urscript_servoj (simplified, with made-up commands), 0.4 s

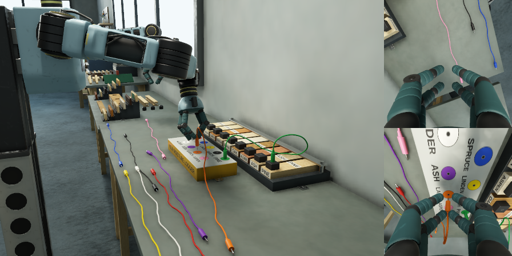R joints 77 22 -96 90 70 -100 70, 458 -123 99, 0 -37 -93, 100 0 0, 14, tips 19 -15 131, 19 15 131, -19 8 130, -19 -10 131. L joints 81 75 -76 103 94 -95 3, 443 365 228, -4 -8 -100, -91 42 0, 13, tips 19 15 131, 19 -15 131, -19 -15 131, -19 16 131. Torso joints 741. Base. Camera 94 -1110 419, 33 91 -27, 94 -34 -2
right: servoj([1.3433, 0.3852, -1.6733, 1.5742, 1.2250, -1.7407, 1.2227])
right: rq_move(223)
right: set_thumb([0.019, -0.015, 0.131])
right: set_index([0.019, 0.015, 0.131])
right: set_middle([-0.019, 0.008, 0.130])
right: set_ring([-0.019, -0.010, 0.131])
left: servoj([1.4104, 1.3139, -1.3262, 1.7947, 1.6393, -1.6629, 0.0476])
left: rq_move(224)
left: set_thumb([0.019, 0.015, 0.131])
left: set_index([0.019, -0.015, 0.131])
left: set_middle([-0.019, -0.015, 0.131])
left: set_ring([-0.019, 0.016, 0.131])
set_torso([0.741])
set_base([0.000, 0.000, 0.0000])

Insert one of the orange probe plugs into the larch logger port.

right: servoj([1.3252, 0.3793, -1.6839, 1.5570, 1.2081, -1.7203, 1.2195])
right: set_thumb([0.019, -0.015, 0.132])
right: set_middle([-0.019, -0.003, 0.125])
right: set_ring([-0.021, 0.001, 0.126])
left: set_thumb([0.019, 0.015, 0.132])
left: set_middle([-0.019, -0.015, 0.132])
left: set_ring([-0.019, 0.016, 0.132])
set_base([0.000, 0.000, 0.0002])
